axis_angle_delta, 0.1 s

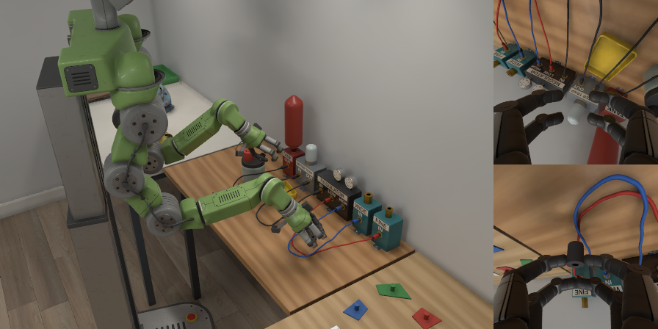R 551 -220 83, 61 -8 -79, 13 99 0, 17, tips 19 -17 131, 18 17 130, -18 6 131, -18 -6 131. L 513 120 192, 64 -11 -76, -34 84 -41, 33, tips 18 25 131, 18 -24 131, -18 -25 131, -18 25 131. Base. Camera 68 -1335 1061, 20 84 -51, 97 -26 -5

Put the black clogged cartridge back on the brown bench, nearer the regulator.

right position: 1.5 4.1 -0.4; rotation: 0.77 -0.18 0.61 0.4; gripper: 0.2; thumb: 0.0 0.7 -0.3; index: 0.0 -0.9 -0.4; middle: 0.0 -1.0 -0.6; ring: 0.0 1.0 -0.6
left position: 0.0 0.0 0.0; gripper: 3.3; thumb: 0.0 0.1 0.1; index: 0.0 0.0 0.0; middle: 0.0 0.0 0.0; ring: 0.0 0.0 0.0
